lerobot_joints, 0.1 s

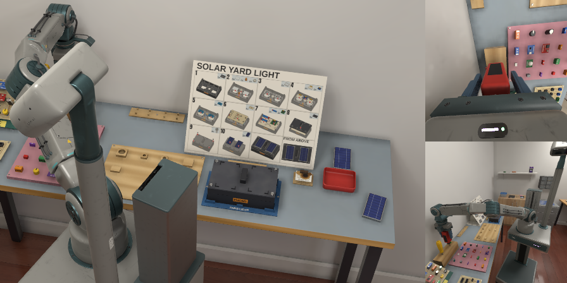R joints 23 67 -62 55 54 83 91, 517 -490 164, -2 0 -100, -31 95 1, 66. Torso joints 551. Base. Camera -643 791 1453, 32 -65 -69, -88 -47 3
{"j1.pos": 23.2, "j2.pos": 66.6, "j3.pos": -62.3, "j4.pos": 55.2, "j5.pos": 54.1, "j6.pos": 83.2, "j7.pos": 91.5, "grip.pos": 60, "t1.pos": 550.9, "forward.pos": 0.0, "left.pos": 0.0, "turn_left.pos": 0.0}

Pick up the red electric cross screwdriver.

{"j1.pos": 23.1, "j2.pos": 66.6, "j3.pos": -62.2, "j4.pos": 55.6, "j5.pos": 54.1, "j6.pos": 82.9, "j7.pos": 91.3, "grip.pos": 60, "t1.pos": 550.9, "forward.pos": 0.0, "left.pos": 0.0, "turn_left.pos": 0.0}
